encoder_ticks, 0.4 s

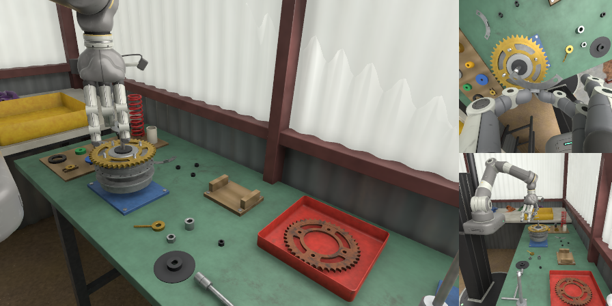R joints -101 49 -102 131 26 85 58, 393 132 974, 0 -1 -100, -36 -93 1, 10, tips 0 -19 158, 30 95 176, 0 15 160, -30 94 177. Torso joints 704. Base. Camera 140 -581 1243, 61 66 -44, 75 -66 5
897,2607,883,3543,2343,3014,2712,10,0,-19,158,30,95,176,0,15,160,-30,94,177,704,0,0,2048

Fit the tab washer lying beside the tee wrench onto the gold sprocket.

870,2732,951,3530,2453,3077,2878,0,0,-11,154,30,95,176,0,3,154,-30,94,177,704,0,0,2048
